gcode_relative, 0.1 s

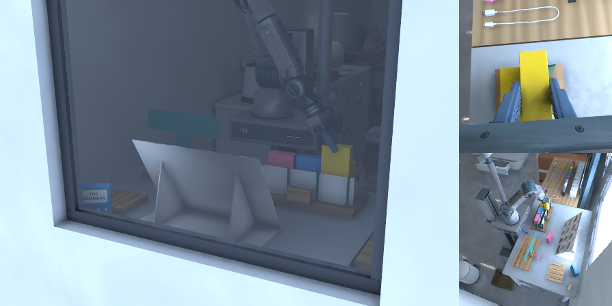R 321 339 986, 0 58 -82, 100 0 0, 34. Base. Camera 2051 885 1507, -84 -45 -29, -47 88 -1

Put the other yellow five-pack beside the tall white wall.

G91 G1 X0.2 Y0.4 Z-8.8 A0.0 B0.0 C0.0 S29.7
